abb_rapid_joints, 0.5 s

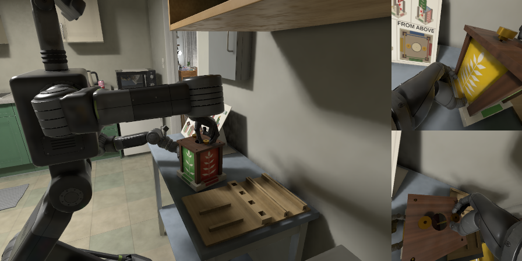R joints 96 23 -100 109 58 -95 113, 466 -64 194, 0 0 -100, 90 -43 0, 22, tips 15 28 125, 24 64 125, 6 66 125, -10 41 58, -22 41 53. L joints 5 21 -26 109 28 -43 56, 449 50 38, 13 -76 -64, -99 -17 -1, 38, tips 17 -10 124, 16 -83 126, 6 -44 73, -10 -40 65, -21 -39 58. Torso joints 331. Base. Camera 94 -794 540, 38 86 -35, 91 -42 -2
T_ROB_R: MoveAbsJ [96.3,22.7,-100.1,109.1,58.0,-94.9,112.7], vmax, fine, tool0;
T_ROB_R: g_MoveTo 22.0;
T_ROB_R: Set_thumb [15.1,27.9,124.5];
T_ROB_R: Set_index [23.7,64.1,125.0];
T_ROB_R: Set_middle [6.3,65.7,125.2];
T_ROB_R: Set_ring [-10.0,41.5,58.1];
T_ROB_R: Set_little [-22.0,40.5,52.7];
T_ROB_L: MoveAbsJ [5.2,21.3,-25.6,108.6,27.8,-43.0,55.8], vmax, fine, tool0;
T_ROB_L: g_MoveTo 37.9;
T_ROB_L: Set_thumb [17.1,-10.2,124.4];
T_ROB_L: Set_index [16.2,-82.5,125.7];
T_ROB_L: Set_middle [6.3,-43.6,72.9];
T_ROB_L: Set_ring [-9.7,-40.0,65.2];
T_ROB_L: Set_little [-21.4,-39.5,58.3];
Set_torso [331.1];
Set_base [0.0,0.0,0.0];

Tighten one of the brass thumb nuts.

T_ROB_R: MoveAbsJ [99.0,38.8,-103.7,112.3,65.2,-52.9,49.8], vmax, fine, tool0;
T_ROB_R: g_MoveTo 30.8;
T_ROB_R: Set_thumb [15.0,24.3,124.5];
T_ROB_R: Set_index [23.8,69.5,125.0];
T_ROB_R: Set_middle [6.3,69.9,125.2];
T_ROB_R: Set_ring [-9.9,41.4,63.1];
T_ROB_R: Set_little [-21.0,39.5,56.7];
T_ROB_L: MoveAbsJ [5.1,21.2,-25.6,108.4,27.6,-43.2,55.8], vmax, fine, tool0;
T_ROB_L: g_MoveTo 40.0;
T_ROB_L: Set_thumb [15.0,-8.9,124.4];
T_ROB_L: Set_index [15.1,-83.8,125.6];
T_ROB_L: Set_middle [6.3,-43.6,72.3];
T_ROB_L: Set_ring [-9.8,-39.9,65.2];
T_ROB_L: Set_little [-21.3,-39.5,58.1];
Set_torso [330.0];
Set_base [0.1,0.3,0.0];
